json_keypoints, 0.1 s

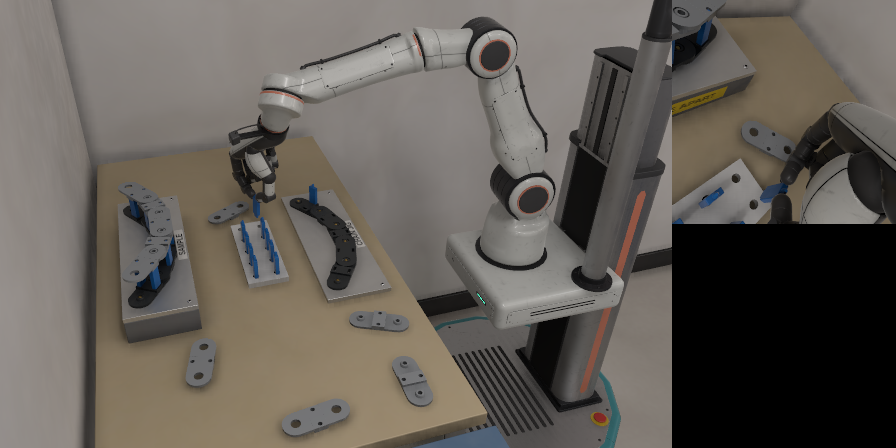R 651 -128 76, -7 13 -99, 40 -91 -14, 5, tips 24 48 154, 26 83 156, 9 64 89, -14 60 80, -31 59 72. Base. Camera 809 1116 828, -22 -81 -55, -96 27 0
{"arm": {"points": [659.6, -143.0, 194.6, 646.1, -116.7, 77.6, 655.9, -138.9, 74.1], "thumb": [24.3, 48.0, 154.3], "index": [25.8, 83.3, 156.2], "middle": [9.3, 64.3, 88.7], "ring": [-14.4, 60.1, 79.9], "little": [-31.0, 59.1, 72.3]}, "base": [0.0, 0.0, 0.000]}

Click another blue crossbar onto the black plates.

{"arm": {"points": [615.9, -153.7, 198.0, 598.0, -131.0, 81.1, 607.8, -148.2, 78.0], "thumb": [25.5, 55.7, 151.1], "index": [26.9, 76.2, 153.0], "middle": [9.3, 64.4, 88.6], "ring": [-14.7, 59.8, 80.0], "little": [-30.4, 59.1, 72.1]}}
